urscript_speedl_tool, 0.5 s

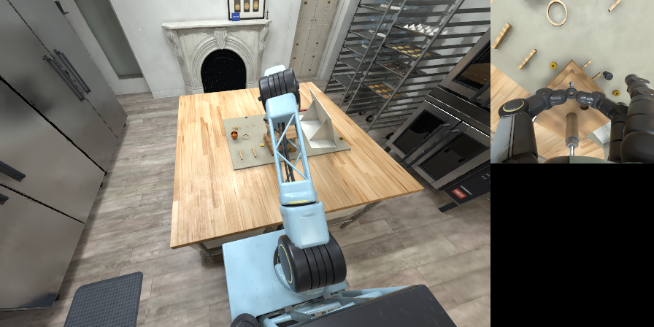R 173 688 954, -1 100 0, 54 0 84, 13, tips 0 -20 157, 30 101 173, 0 16 159, -30 100 174. Base. Camera 1793, 0 77 64, 100 0 0

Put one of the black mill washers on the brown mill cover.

speedl(in_tool([0.000, 0.002, 0.033, 0.00, 0.00, 0.00]), a=5)
rq_move(255)
set_thumb([0.000, 0.000, 0.000])
set_index([0.000, 0.000, 0.000])
set_middle([0.000, 0.000, 0.000])
set_ring([0.000, 0.000, 0.000])
set_base([0.000, 0.000, 0.000])
